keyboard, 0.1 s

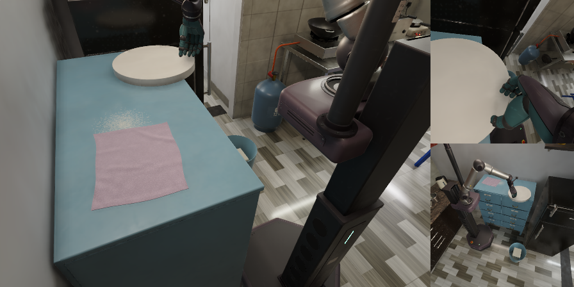R -108 385 956, -23 93 -28, 18 32 93, 57, tips 16 9 125, 21 81 125, 4 82 126, -12 83 122, -27 84 109. Camera 1575, 1 66 75, 100 -2 0

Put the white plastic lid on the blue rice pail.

> d8 f1 w8 k3 e2 j2 x11 thumb 0 14 -1 index 0 -7 -1 middle 0 -4 -1
